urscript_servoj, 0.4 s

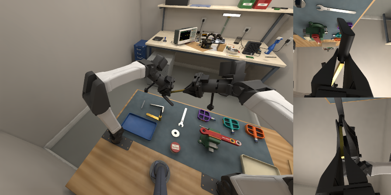R joints 34 -6 96 32 50 -34, 347 0 278, 19 90 -40, -98 12 -19, 7. L joints 24 -4 99 47 52 -55, 369 81 205, 19 -75 -63, 97 7 22, 18. Camera -87 32 643, 62 27 -73, 40 -92 0
servoj([0.5861, -0.1057, 1.6756, 0.5574, 0.8720, -0.5885]) # right
rq_move(231) # right
servoj([0.4175, -0.0704, 1.7335, 0.8247, 0.9149, -0.9548]) # left
rq_move(194) # left

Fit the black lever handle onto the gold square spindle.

servoj([0.5901, -0.0933, 1.6753, 0.5552, 0.8780, -0.5774]) # right
rq_move(255) # right
servoj([0.4174, -0.0703, 1.7334, 0.8256, 0.9168, -0.9548]) # left
rq_move(228) # left
